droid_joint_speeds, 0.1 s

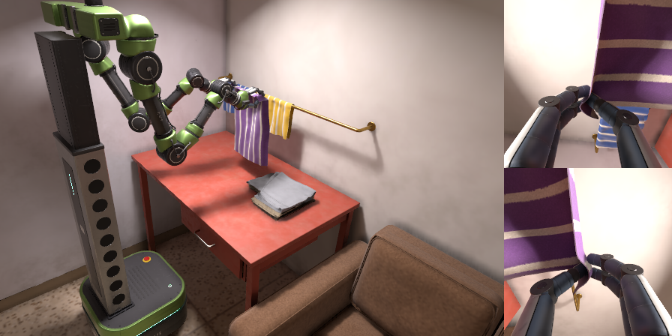R joints 2 9 129 -2 -86 1, 661 -249 1267, 100 -8 3, -3 1 100, 0, tips 0 -5 141, 12 7 145, -12 7 144. L joints -31 19 114 -21 -85 20, 679 -19 1265, 100 -7 3, 3 0 -100, 0, tips 0 3 146, 12 -4 147, -12 -4 147. Torso joints 727. Base. Camera -475 -1414 1747, 60 64 -47, 74 -67 4

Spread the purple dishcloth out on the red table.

[0.00, 0.00, 0.00, 0.00, 0.00, 0.00, 1.00, 0.000, 0.000, 0.000, 0.000, 0.000, 0.000, 0.000, 0.000, 0.000, 0.00, 0.00, 0.00, 0.00, 0.00, 0.00, 1.00, 0.000, 0.000, 0.000, 0.000, 0.000, 0.000, 0.000, 0.000, 0.000, 0.000, -0.018, 0.211, -0.01]
